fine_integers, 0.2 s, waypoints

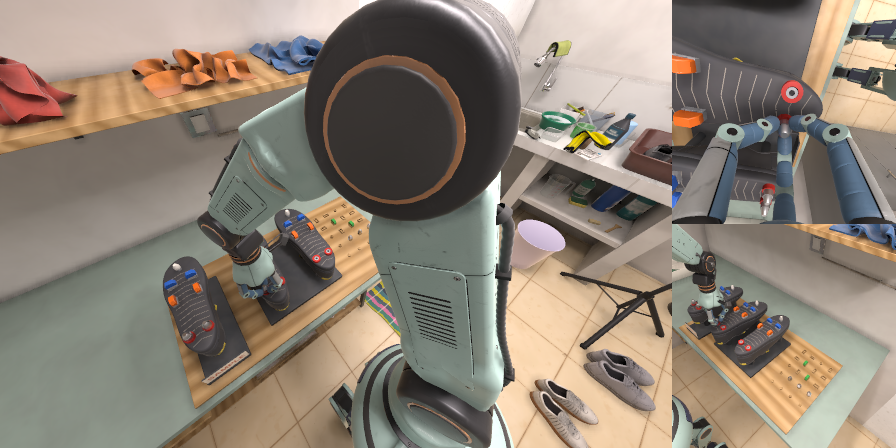R 355 153 176, 0 0 -100, -95 32 0, 13, tips 0 -14 147, 13 7 147, -12 8 147. Base. Camera 35 163 714, 53 -40 -75, -60 -80 0
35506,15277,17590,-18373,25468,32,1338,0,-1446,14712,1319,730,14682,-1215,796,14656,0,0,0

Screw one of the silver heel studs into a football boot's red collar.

35436,15284,17642,-11797,29098,26,38,0,4,13961,-334,-220,13681,234,-257,13705,47,26,8
